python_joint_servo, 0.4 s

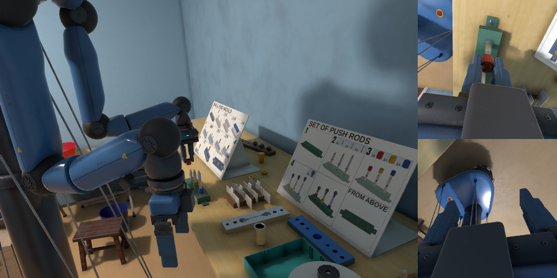R joints 25 -9 122 0 -113 -13, 341 -340 197, 0 0 -100, -22 -98 0, 94. L joints 17 -9 109 0 -100 88, 367 302 124, 0 0 -100, 97 26 0, 20. Torso joints 829. Base. Camera 402 -856 573, 5 95 -31, 99 -8 -10
right.servo_j([0.442, -0.150, 2.127, -0.005, -1.978, -0.226])
right.gripper.move(0.094)
left.servo_j([0.290, -0.153, 1.898, -0.003, -1.748, 1.538])
left.gripper.move(0.020)
torso.move(0.829)
base.move(0.000, 0.000, 0.000)

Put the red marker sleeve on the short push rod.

left.servo_j([0.278, -0.151, 1.886, 0.002, -1.737, 1.551])
left.gripper.move(0.001)
